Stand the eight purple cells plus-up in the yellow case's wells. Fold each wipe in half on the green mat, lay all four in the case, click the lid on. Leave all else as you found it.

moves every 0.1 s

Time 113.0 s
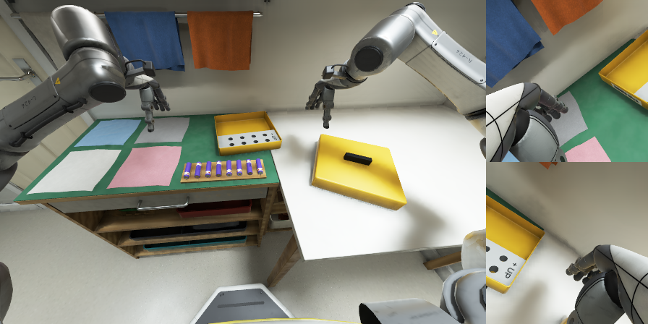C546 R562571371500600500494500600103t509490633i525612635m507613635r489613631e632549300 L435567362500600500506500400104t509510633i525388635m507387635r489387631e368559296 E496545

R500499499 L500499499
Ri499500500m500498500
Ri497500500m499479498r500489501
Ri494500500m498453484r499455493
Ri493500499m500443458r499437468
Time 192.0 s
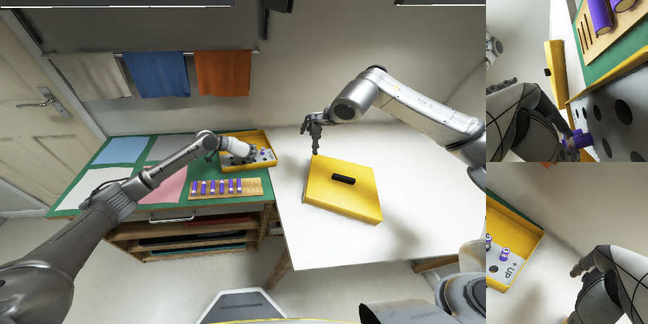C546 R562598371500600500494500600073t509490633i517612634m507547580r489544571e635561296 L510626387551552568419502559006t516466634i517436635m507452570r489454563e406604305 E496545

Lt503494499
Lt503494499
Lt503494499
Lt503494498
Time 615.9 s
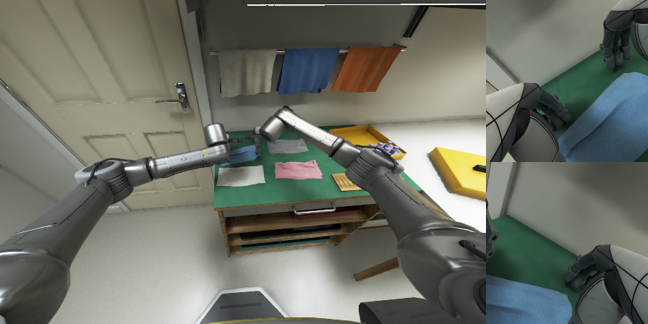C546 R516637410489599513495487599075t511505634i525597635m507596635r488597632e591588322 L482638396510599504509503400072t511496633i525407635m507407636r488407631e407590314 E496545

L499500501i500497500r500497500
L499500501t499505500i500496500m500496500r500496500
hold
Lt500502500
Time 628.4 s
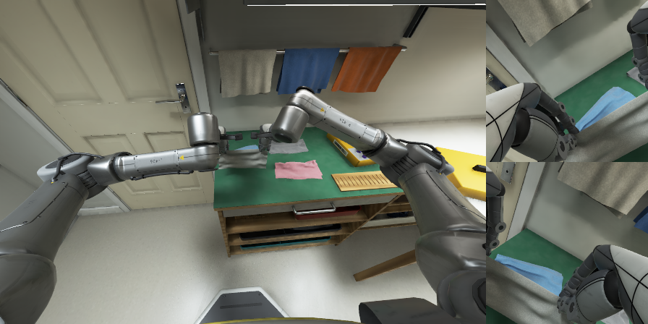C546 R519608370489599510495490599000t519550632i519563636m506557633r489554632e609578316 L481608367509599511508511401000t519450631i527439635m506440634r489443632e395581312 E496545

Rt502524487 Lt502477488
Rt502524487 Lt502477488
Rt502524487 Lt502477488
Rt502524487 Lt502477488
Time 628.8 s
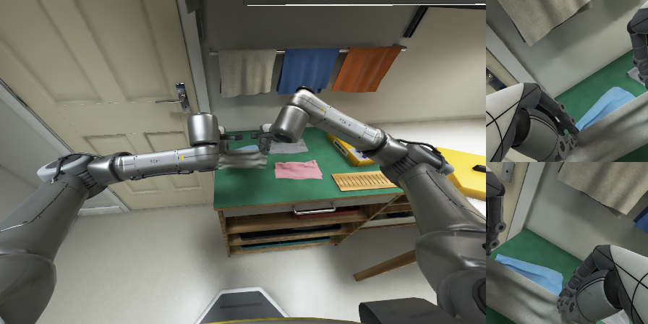C546 R519608370489599510495490599000t519550632i519563636m506557633r489554632e609578316 L481608367509599511508511401000t519450631i527439635m506440634r489443632e395581312 E496545

Rt502524487 Lt502477488
Rt502524487 Lt502477488
Rt502524487 Lt502477488
Rt502524487 Lt502477488
Rt502524487 Lt502477488
Rt502524487 Lt502477488
Rt502524487 Lt502477488
Rt502524487 Lt502477488
Rt502524487 Lt502477488
Rt502524487 Lt502477488
Rt502524487 Lt502477488
Rt502524487 Lt502477488
Rt502524487 Lt502477488
Rt502524487 Lt502477488
Rt502524487 Lt502477488
Rt502524487 Lt502477488
Rt502524487 Lt502477488
Rt502524487 Lt502477488
Rt502524487 Lt502477488
Rt502524487 Lt502477488
Rt502524487 Lt502477488
Rt502524487 Lt502477488
Rt502524487 Lt502477488
Rt502524487 Lt502477488
Rt502524487 Lt502477488
Rt502524487 Lt502477488
Rt502524487 Lt502477488
Rt502524487 Lt502477488
Rt502524487 Lt502477488
Rt502524487 Lt502477488
Rt502524487 Lt502477488
Rt502524487 Lt502477488
Rt502524487 Lt502477488
Rt502524487 Lt502477488
Rt502524487 Lt502477488
Rt502524487 Lt502477488
Rt502524487 Lt502477488
Rt502524487 Lt502477488
R501499500t502524487 L501499501t502477488
R505497504t502524487 L504497504t502477488
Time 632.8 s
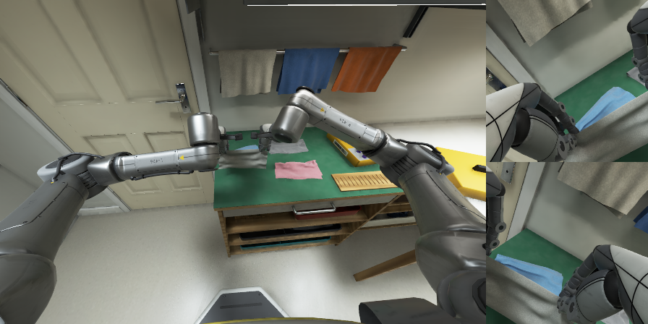C546 R519608370489599510495490599000t519550632i519563636m506557633r489554632e609578316 L482608367509599511508511401000t519450631i527439635m506440634r489443632e395581312 E496545

R509495508t502524487 L509495508t502477488
R514493513t502524487 L514493513t502477488
R519492517t502524487 L518492517t502477488
R522491520t502524487 L521490520t502477488
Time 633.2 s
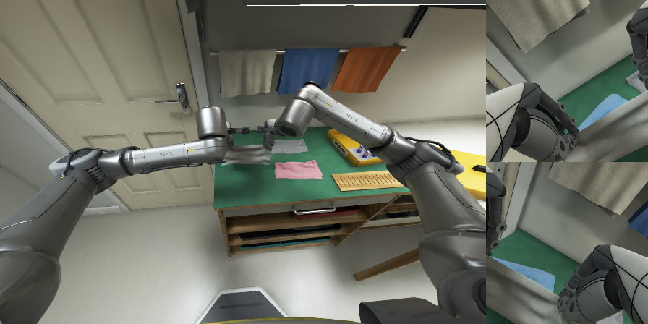C546 R524606375489599510495490599000t519550632i519563636m506557633r489554632e612576315 L487606373509599511508510401000t519450631i527439635m506440634r489443632e401580315 E496545

R523490522t502524487 L523489522t502477488
R524489522t502524487 L523489522t502477488
R524489522t502524487 L523489522t502477488i494518493e525488512
R524489522t502524487 L523489522t502477488
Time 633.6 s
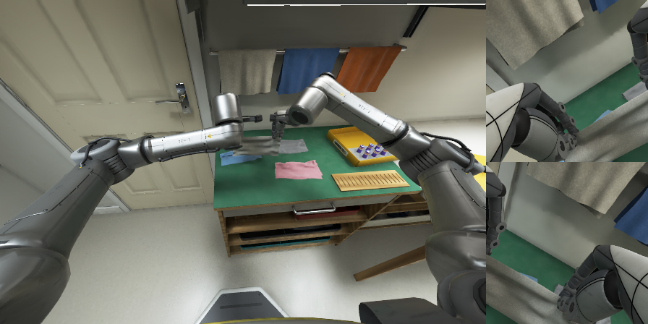C546 R534602385489599509495490599000t519550632i519563636m506557633r489554632e616572313 L497602382509599511508510401000t519450631i526439635m506440634r489444632e412576321 E496545

R524489523t502524487e505496497 L523489522t502477488i495518492r500501500
R524489523t502524487e503498498 L523489522t502476487i497520491m500508497
R523490522t502524487 L522489522t502476487
R521490520t502524487 L519490520t502476487
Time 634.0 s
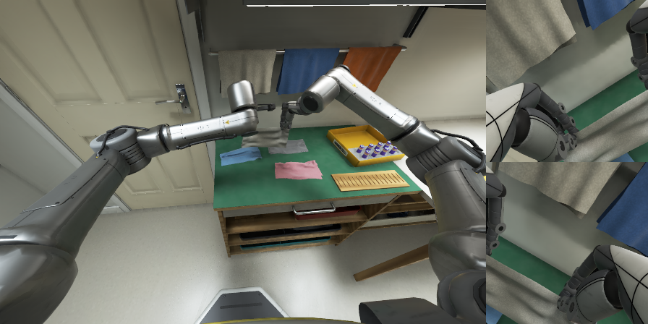C546 R544598395489599509495490599000t519550632i519563636m506557633r489554632e618570311 L507599392509599510508510401000t519450631i528440635m507440634r489444632e424571325 E496545

R517492516t502524487 L516491517t502476487
R513493512t502524487 L512492512t502476487i493517492
R509495507t502524487 L508495507t502476487r500501500
R504497503t502524487 L503496503t502476487
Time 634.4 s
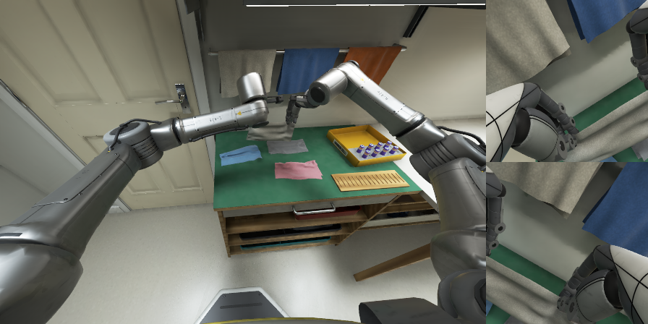C546 R550596400489599509494490599000t519550632i519563636m506557633r489554632e619568311 L513596397509599511508510401000t519450631i527440635m507440635r489445632e431568326 E496545

Rt502524487 Lt502476488i495518492
Rt502524487 L498499499t502476488
Rt502524487 Lt502476488m499509496
Rt502524487 Lt502476487i496520491
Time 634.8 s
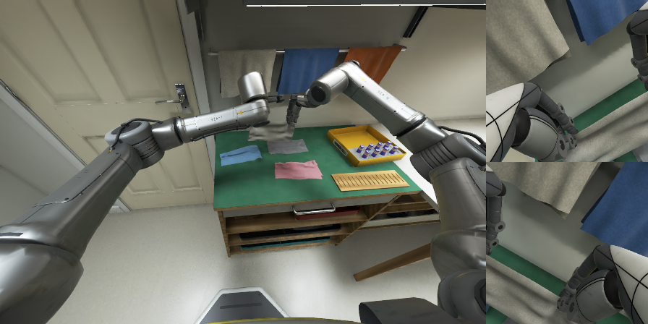C546 R550596401489599510495490599000t519550632i519563636m506557633r489554632e619568311 L513596398509599511508510401000t519449632i526439636m507440635r489445632e432568327 E496545

Rt502524487 Lt502476487 B500499500
Rt502524487 Lt502476487 B500495501
Rt502524487 Lt502476487 B499489502
Rt502524487 Lt502476487 B498481502
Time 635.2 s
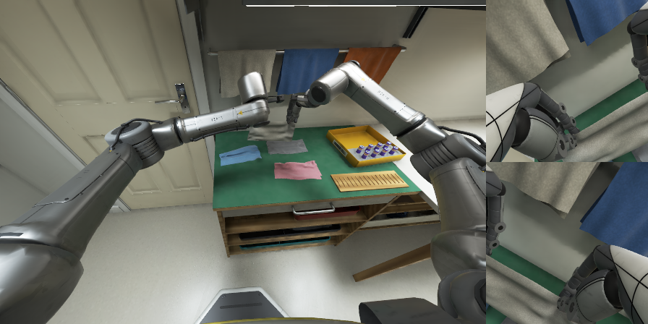C546 R551596401489599510495490599000t519550632i519563636m506557633r489554632e620568311 L513596398509599511508510401000t519449632i528440635m507440635r489445632e433568326 E496545

Rt502524487 Lt502476487 B498474503
Rt502524487 Lt502476487 B498468504
R501499499t502524487 Lt502476487 B498462504
Rt502524487 Lt502476487 B497456505
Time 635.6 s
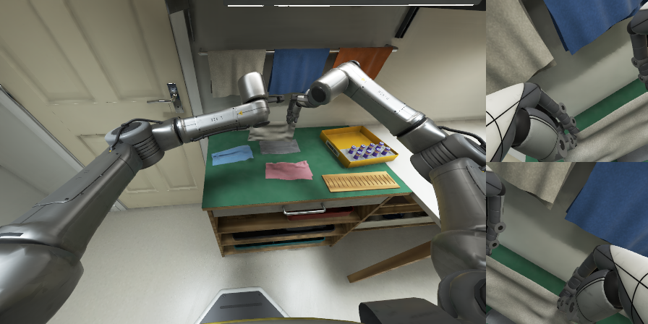C546 R551596401489599510495490599000t519550632i519563636m506557633r489554632e619568311 L513596398509599511508511401000t519449632i528440635m507440635r489445632e432568327 E496545

Rt502524487 Lt502476487 B496450506
Rt502524487 Lt502476487 B496445507
Rt502524487 Lt502476487 B496440507
Rt502524487 Lt502476487 B496437507
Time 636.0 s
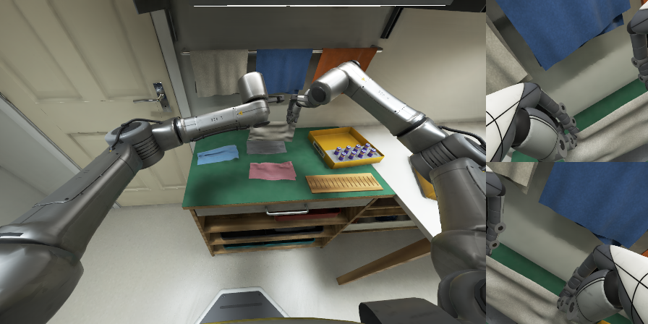C546 R551596401489599510495489599000t519550632i519563636m506557633r489554632e619568311 L513596398509599511508511401000t519449632i528440635m507440635r489445632e432568327 E496545

Rt502524487 Lt502476487 B496434508
Rt502524487 Lt502476487 B496431508
Rt502524487 Lt502476487 B495429508
Rt502524487 Lt502476487 B495428508
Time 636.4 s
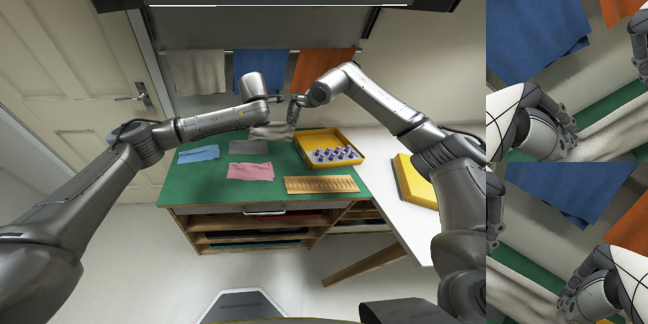C546 R551596401489599510495490599000t519550632i519563636m506557633r489554632e619568311 L513596398509599511508510401000t519449632i528440635m507440635r489445632e432568326 E496545

Rt502524487 Lt502476487 B495428509
Rt502524487 Lt502476487 B495428509
Rt502524487 Lt502476487 B495429508
Rt502524487 L498499499t502476487 B496431508
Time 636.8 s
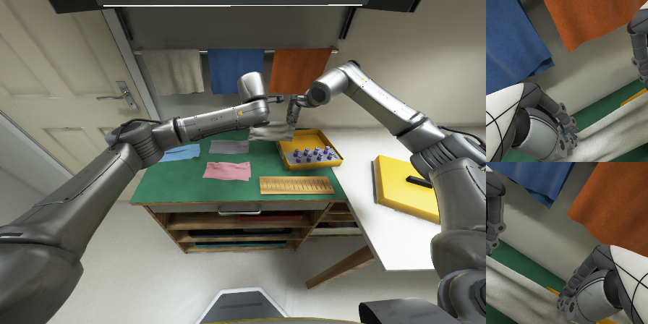C546 R550596401489599510495490599000t519550632i519563636m506557633r489554632e619568311 L513596398509599511508511401000t519449632i528440635m507440635r489445632e432568326 E496545

Rt502524487 Lt502475487 B496433508
Rt502524487 Lt502475487 B496436507
Rt502524487 Lt502475487 B496440507
Rt502524487 Lt502475487 B496445507
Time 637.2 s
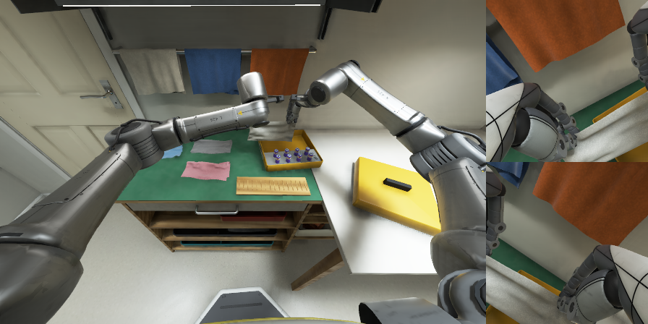C546 R550596401489599510495490599000t519551632i519563636m506557633r489554632e618568311 L513596398509599511508511401000t519449632i528440635m507440635r489445632e431568326 E496545

Rt502524487 Lt502475487 B496450506
Rt502524487 Lt502475487 B497455505
Rt502524487 Lt502475487 B498461505
Rt502524487 Lt502475487 B498467504
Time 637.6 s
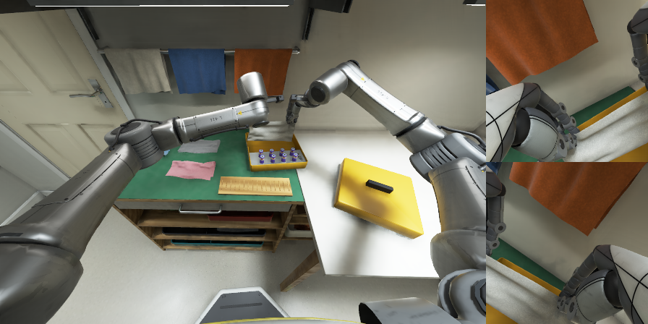C546 R550596401489599510495489599000t519551632i519563636m506557633r489554632e618568311 L512596398509599511509511401000t519449632i528440636m507440635r489445632e431568327 E496545

Rt502524487 Lt503475487 B498473503
Rt502524487 Lt503475487m499510496 B498480502
Rt502524487 Lt503475487 B499487501
Rt502524487 Lt503475487r500501500
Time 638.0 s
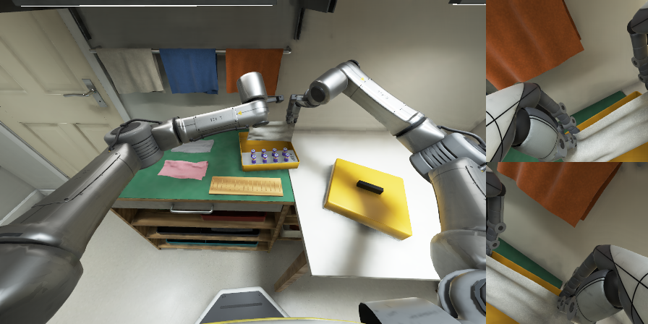C546 R550596401489599510495490599000t519550632i519563636m506557633r489554632e618568311 L512596398509599511509511401000t519449632i528440636m506440635r489445632e431568326 E496545

Rt502524487 Lt503475486m500510495
Rt502524487 Lt503475486
Rt502524487 Lt503475486
Rt502524487 Lt503475486
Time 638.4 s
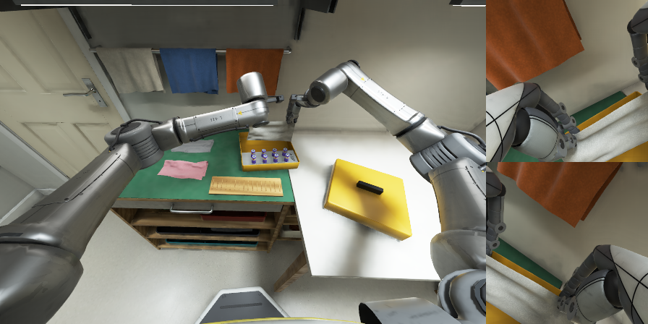C546 R550596401489599510495490599000t519550632i519563636m506557633r489554632e619568311 L513596398509599511509510401000t519449632i528440636m506441635r489446632e432568326 E496545

Rt502524487 Lt503475486
Rt502524487 Lt503475486
Rt502524487 Lt503475486
Rt502524487 Lt503475486
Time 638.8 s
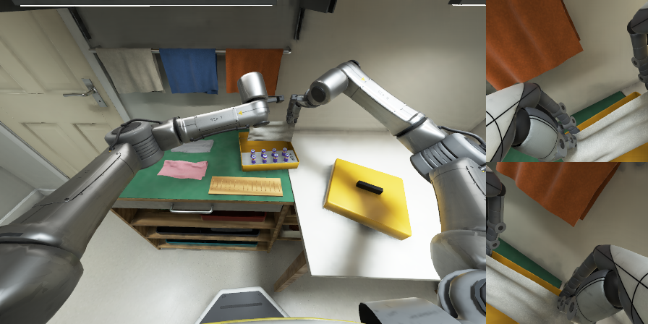C546 R550596401489599510495490599000t519550632i519563636m506557633r489554632e619568311 L513596398509599511508511401000t519449632i528440636m506441635r489446632e432568326 E496545

Rt502524487 Lt503475486
Rt502524487 Lt503475486
Rt502524487 Lt503475486
Rt502524487 Lt503475486
Rt502524487 Lt503475486
Rt502524487 Lt503475486
Rt502524487 Lt503475486
Rt502524487 Lt503475486
Rt502524487 Lt503475486
R499500499t502524487 L499500499t503475486
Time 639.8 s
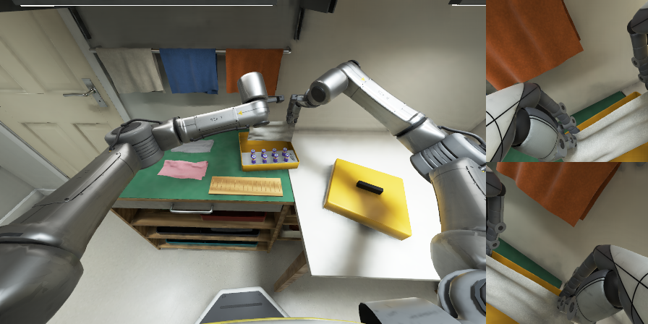C546 R550596401489599510495490599000t519550632i519563636m506557633r489554632e619568311 L513596398509599511508511401000t519449632i528440636m506441635r489446632e432568326 E496545

R498504499t502524487 L498504499t503475486
R496510500501500500500t502524487 L496510500501500500500t503475486
R494517501t502524487 L494517501t503475486
R494522501501500500500t502524487 L493522501501499500500t503475486
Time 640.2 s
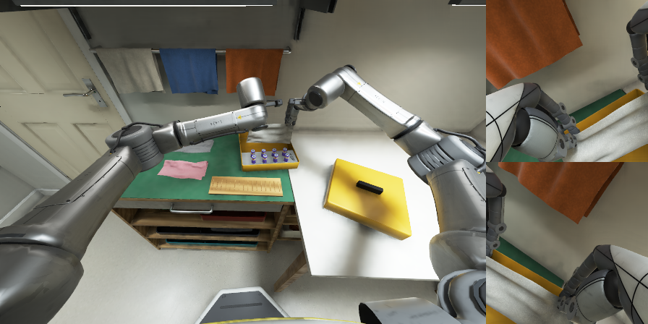C546 R549600401489599511495489599000t519551632i519563636m506557633r489554632e618570311 L512600399509599512508511401000t519449632i528440636m506441635r489446632e431570326 E496545

R495523501t502524487 L494523500501499500500t503475486
R496521500502500500500t502524487 L496521499502500500500t503475486
R498519499t502524487 L498519499t503475486
R499517498t502524487 L498517499t503475486
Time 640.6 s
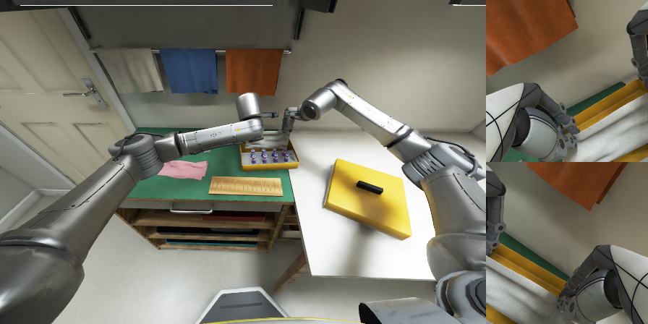C546 R548609402489599512495487599000t519550632i519563636m506557633r489554632e618575310 L511609399509599514509513401000t519449632i528440636m506441635r489446632e430577324 E496545

R500516499501500500500t502524487 L499517499t503475486e501507498
R500516499t502524487 L499517500501500499500t503475486
R499515503502500500500t502524487 L498514503502500500500t503475486
R498512508t502524487 L498512507502500500500t503475486
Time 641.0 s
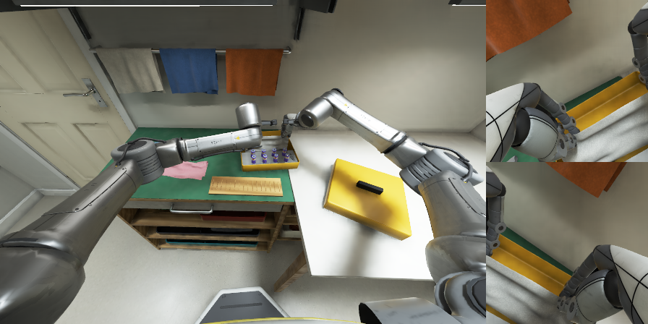C546 R548617403489598513495486599000t519550632i519563636m506557633r489554632e617578309 L511617400509598515509514401000t519449632i528440636m506441635r489446632e430580323 E496545

R498508512502500500500t502524487 L497508512502500500500t503475486
R498505514502500500500t502524487 L497506514502500500500t503475486
R498505515503500500500t502524487e489507506 L498505515503500500500t503475486
R498505514t502524487e488509506 L498505515t503475486
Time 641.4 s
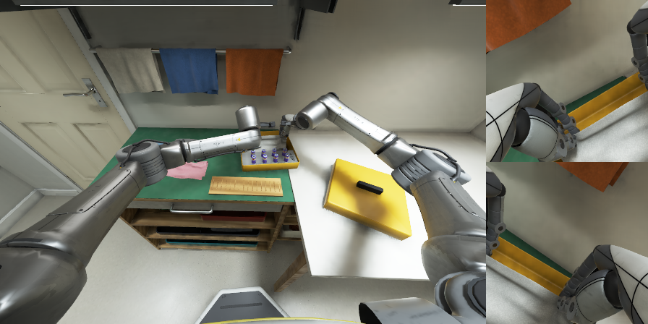C546 R547620409488598516495483598000t519551632i519563636m506557633r489554632e614580311 L510620406509598518509517402000t519449632i528440636m506441635r489446632e432581323 E496545

R499507513503500500500t502524487 L498507514502500500500t503475486
R498508513t502524487 L497509513503500500500t503475486
R498510513502500500500t502524487 L497510512t503475486
R498510512503500500500t502524487 L498510512502500500500t503475486
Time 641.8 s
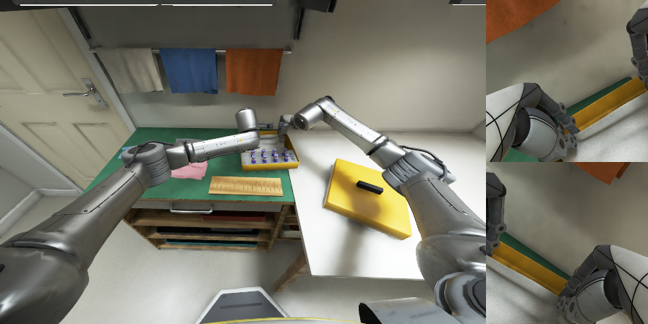C546 R547624415488598518494481598000t519551632i519563636m506557633r489554632e610583313 L509624412508598520509519402000t519449632i528440636m506441635r489446632e435582323 E496545

R499511510t502524487 L498510511502500500500t503475486
R499511509502500499500t502524487 L498511509t503475486
R499511509t502524487 L498512508502499499500t503475486
R498511508502500500500t502524487 L498511507t503475486
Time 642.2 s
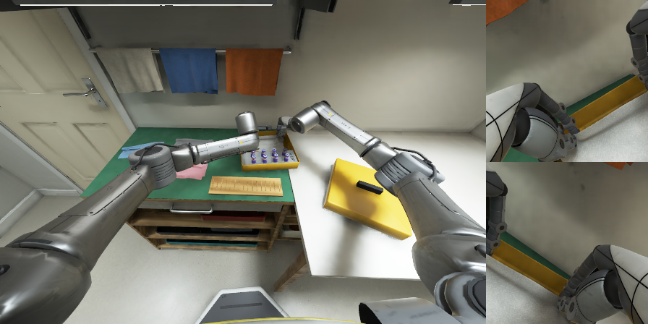C546 R547629419489597520494479598000t519551631i519563636m506557633r489554632e607585314 L509629417508597522509521403000t519449632i528440636m506441635r489446632e438584322 E496545

R499510506t502524487 L498510506502500500500t503475486e509502499
R499509504t502524487 L499509505t503475486e509500500
R499508503t502524487 L499508503t503475486
R499507502t502524487 L498507502t503475486
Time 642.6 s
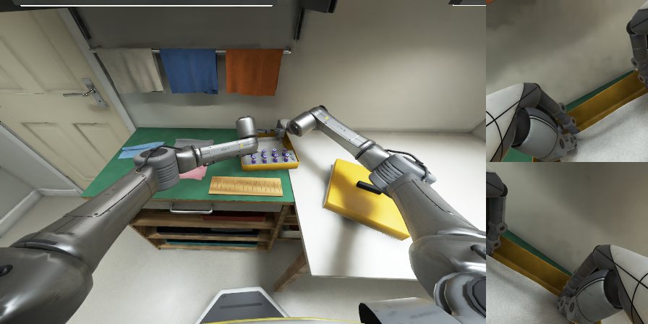C546 R546634422488597521494478597000t519551631i519563636m506557633r489554632e605587315 L509634419508597523509523403000t519449632i528440635m506441635r489446632e441585322 E496545

R499503501t502524487 Lt503475486
Rt502524487 Lt503475486
Rt502524487 Lt503475486
Rt502524487 Lt503475486
Rt502524487 L499499499t503475486
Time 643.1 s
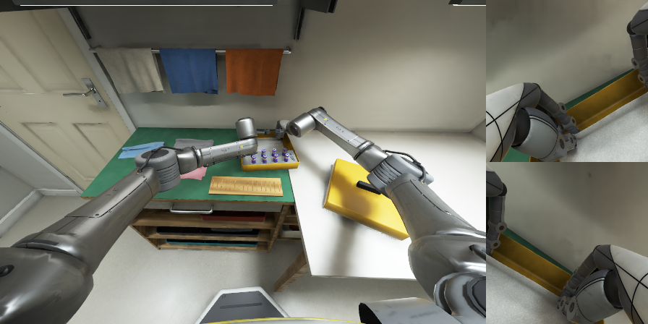C546 R546635423488597522494477597000t519551631i519563636m506557633r489554632e604587315 L509635420508597523509523403000t519449632i528440635m506441635r489446632e441586322 E496545

Rt502524487 Lt503475486
Rt502524487 Lt503475486
Rt502524487 Lt503475486
Rt502524487 Lt503475486
Rt502524487 Lt503475486
Rt502524487 Lt503475486
R500499499t502524487 Lt503475486
R500501499t502524487 L499501498t503475486
R499503498t502524487 L499503498t503475486
R499504498t502524487 L499504498t503475486
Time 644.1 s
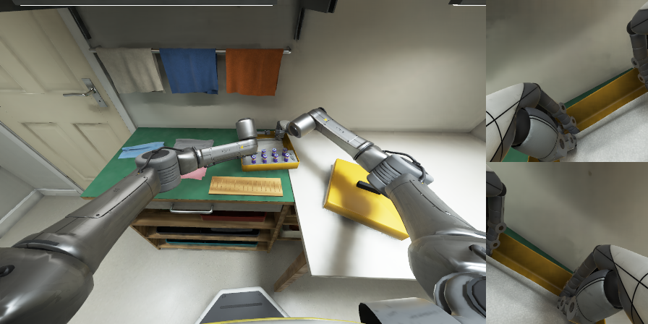C546 R546636423488597522494477597000t519551631i519563636m506557633r489554632e604588315 L509636420508597523509523403000t519449632i528440635m506441635r489446632e441586321 E496545

R499503498t502523488 L499503498t502476487i493519492
Rt501515493i503481493m500497499r500502500 Lt501485493i494514495m500507497r500498500
R500500497t499499500i504490497m500502501r500506500 L499500497499500500500t499500499i497506498m500502499r500495500
R500499497499500500500t498488503i503499499m500505502r500508500 L499499497t498512502i499499499m500497500r500492500
